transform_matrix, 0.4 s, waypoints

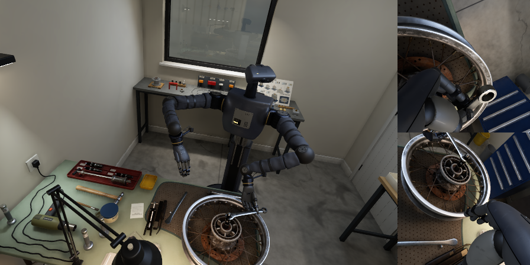R 591 -174 334, -7 -15 -99, 43 89 -17, 96, tips 15 -12 123, 21 106 124, 4 107 125, -12 107 122, -29 104 102. L 557 274 211, 80 59 -12, 13 3 99, 0, tips 16 -38 124, 21 -52 126, 5 -52 125, -12 -52 121, -27 -46 108. Base. Camera 1413 246 1157, -78 -32 -54, -45 89 11
right matrix: -0.902 0.426 -0.069 0.591 0.431 0.889 -0.154 -0.174 -0.004 -0.169 -0.986 0.334; gripper: 0.096; thumb: 0.015 -0.012 0.123; index: 0.021 0.106 0.124; middle: 0.004 0.107 0.125; ring: -0.012 0.107 0.122; little: -0.029 0.104 0.102
left matrix: -0.585 0.131 0.800 0.557 0.809 0.028 0.587 0.274 0.055 0.991 -0.122 0.211; gripper: 0.000; thumb: 0.016 -0.038 0.124; index: 0.021 -0.052 0.126; middle: 0.005 -0.052 0.125; ring: -0.012 -0.052 0.121; little: -0.027 -0.046 0.108
base: 0.000 0.000 0.000

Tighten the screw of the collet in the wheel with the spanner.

right matrix: -0.844 0.528 -0.094 0.565 0.537 0.831 -0.146 -0.133 0.001 -0.174 -0.985 0.309; gripper: 0.065; thumb: 0.015 0.009 0.124; index: 0.021 0.085 0.125; middle: 0.004 0.086 0.125; ring: -0.012 0.086 0.122; little: -0.028 0.091 0.109
left matrix: -0.578 0.128 0.806 0.563 0.814 0.028 0.580 0.273 0.052 0.991 -0.120 0.212; thumb: 0.017 -0.081 0.098; index: 0.018 -0.019 0.106; middle: 0.005 -0.042 0.119; ring: -0.011 -0.045 0.117; little: -0.027 -0.047 0.108
base: 0.000 0.000 -0.001
